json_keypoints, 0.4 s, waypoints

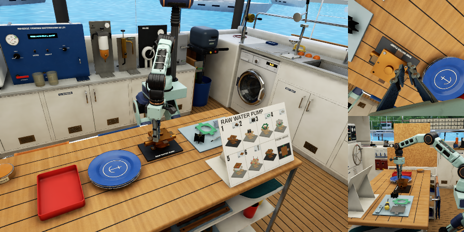R 580 -296 115, 0 0 -100, 76 -65 0, 13. Base. Camera 1385 -662 745, -75 43 -50, 47 88 5
{"arm": {"points": [579.4, -295.9, 235.4, 567.2, -285.0, 115.4, 592.1, -306.2, 115.4]}, "base": [0.0, 0.0, 0.000]}

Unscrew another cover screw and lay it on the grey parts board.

{"arm": {"points": [579.2, -295.2, 235.4, 581.4, -278.9, 115.4, 578.3, -311.4, 115.4]}, "base": [-0.1, 0.0, 0.000]}
